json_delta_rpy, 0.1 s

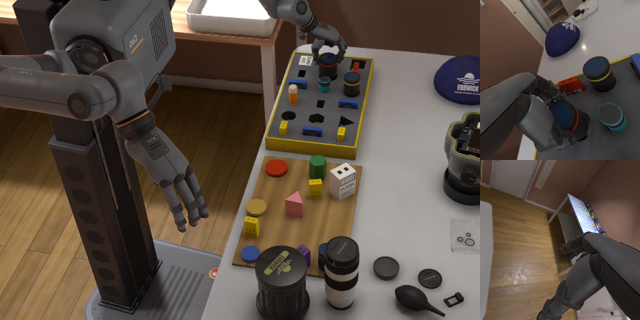R 420 -477 600, -1 0 -100, 87 -50 -1, 96, tips 17 -13 122, 29 106 123, 6 107 125, -18 107 121. L 388 621 115, -1 0 -100, -86 -50 1, 50, tips 17 -13 123, 26 -79 124, 6 -79 124, -14 -42 56. Base. Camera 894 -1243 1517, -30 66 -69, 93 35 -7

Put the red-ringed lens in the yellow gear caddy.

{"left": {"position": {"x": -0.5, "y": 0.2, "z": -4.5}, "grip": 0.36}}
